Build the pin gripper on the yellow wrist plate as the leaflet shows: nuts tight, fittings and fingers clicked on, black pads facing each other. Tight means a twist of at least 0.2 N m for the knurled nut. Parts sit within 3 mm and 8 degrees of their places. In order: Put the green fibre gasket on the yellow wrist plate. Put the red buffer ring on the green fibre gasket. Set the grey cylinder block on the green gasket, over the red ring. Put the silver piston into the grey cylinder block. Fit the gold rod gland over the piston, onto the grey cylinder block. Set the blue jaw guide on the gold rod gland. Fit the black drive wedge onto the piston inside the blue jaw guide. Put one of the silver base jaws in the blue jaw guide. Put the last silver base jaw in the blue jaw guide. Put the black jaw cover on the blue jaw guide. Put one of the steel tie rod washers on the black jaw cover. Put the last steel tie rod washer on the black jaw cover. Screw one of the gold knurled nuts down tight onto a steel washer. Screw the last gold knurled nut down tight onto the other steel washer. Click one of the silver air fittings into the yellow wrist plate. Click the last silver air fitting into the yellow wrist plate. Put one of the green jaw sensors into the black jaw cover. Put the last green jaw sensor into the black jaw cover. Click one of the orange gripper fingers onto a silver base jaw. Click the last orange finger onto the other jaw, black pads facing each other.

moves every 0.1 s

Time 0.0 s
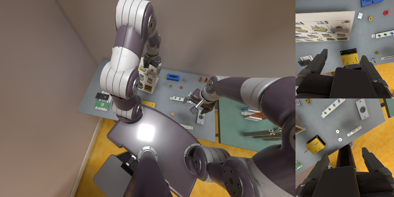C568 R564639292500600500583500443094e558530245 L507654364499600499582500443094e492545321

R500499499 L500499499
B500500505
B499501517
B497502532
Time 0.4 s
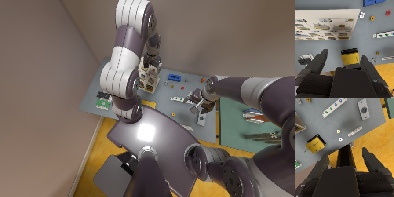C568 R563639293500600500582500443094e558530244 L506654364499600499582500443094e493545321

B496502547
B495503558
B494503564
B494503566
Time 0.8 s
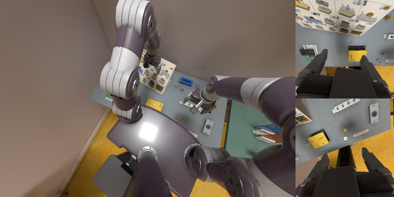C568 R564639292500600500582500443094e559530244 L507654364500600499582500443094e495545321

B494503565
B495503559
B496503549
B497502535
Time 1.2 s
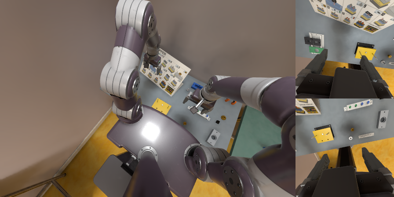C568 R564639293500600500582500443094e559530245 L507654364500600499582500443094e494545321

B498501519
R501500498
hold
hold
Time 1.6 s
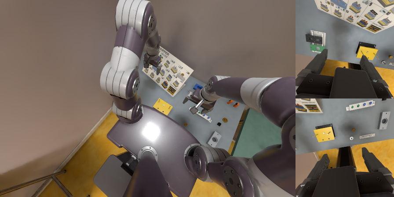C568 R564639292500600500582500443094e558530245 L507654364500600499583500443094e492545321

hold
hold
hold
L488511499500492500469
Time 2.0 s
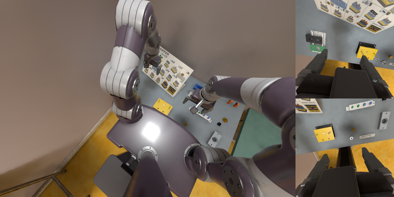C568 R564639292500600500582500443094e558530245 L506655365500600499583500445091e492545321

L476524498500482500500
L466534498500475500500
L457542499501469500500
L453545498501467501500
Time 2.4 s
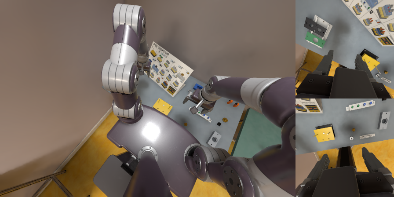C568 R564639292500600500582500443094e558530245 L490672364500600499598500483063e487552329

L453546497501466501500
L453546498501466501500
L453546497501466501500
L454546497501466501500
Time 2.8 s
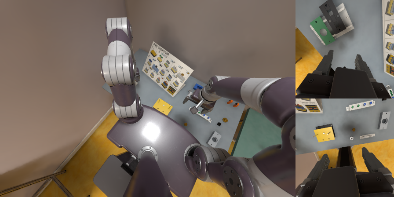C568 R564639292500600500582500443094e559530245 L470693363501600499594500534063e475567340

L454546498501466501500
L454545497501467501500
L456542497501468501500
L464534498501474501500
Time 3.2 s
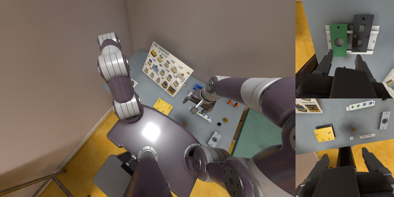C568 R564639292500600500582500443094e559530245 L451712363501600499567500574063e459586345

L474525498501481501500
L487512498501490501500
L496503498501497501500
hold
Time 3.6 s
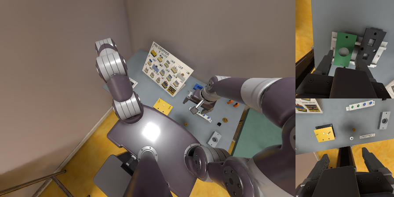C568 R564639292500600500582500443094e559530245 L446717363501600500557500582063e453593346

hold
hold
hold
hold
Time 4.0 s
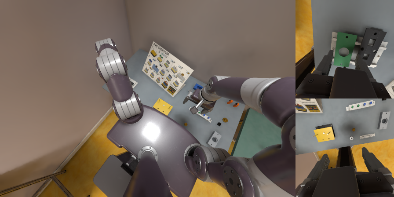C568 R564639292500600500582500443094e559530245 L446717363500600500557500582063e453593345

L500498498
hold
hold
L501499499
hold
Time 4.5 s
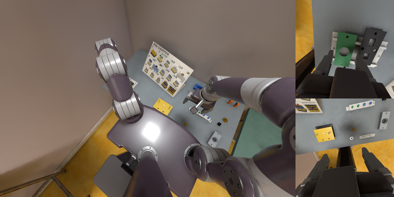C568 R564639292500600500582500443094e559530245 L446717362500600500557500582063e453592345

L500505499
L500515498
L500518498
L500512499
